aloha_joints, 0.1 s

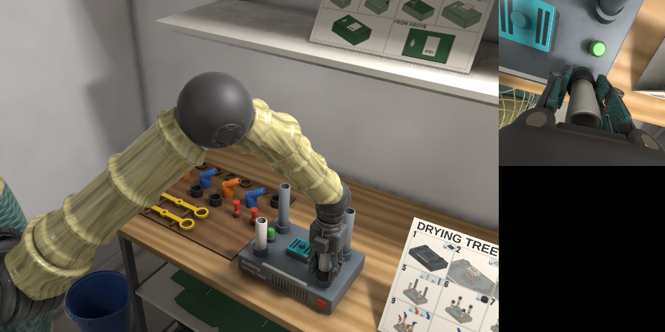R joints 153 35 -17 104 -32 -41 -8, 629 -598 109, 0 0 -100, 1 -100 0, 43. Torso joints 594. Camera -209 -933 988, 70 47 -54, 56 -83 0
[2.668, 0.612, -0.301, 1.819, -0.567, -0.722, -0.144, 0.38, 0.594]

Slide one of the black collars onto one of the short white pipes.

[2.665, 0.611, -0.301, 1.818, -0.564, -0.720, -0.139, 0.57, 0.594]
